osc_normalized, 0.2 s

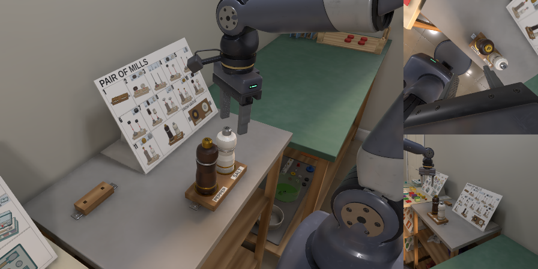R 359 -39 270, 0 0 -100, 88 -48 0, 60. Base. Camera 95 489 648, 45 -68 -58, -83 -55 1

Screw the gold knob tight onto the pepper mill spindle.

done
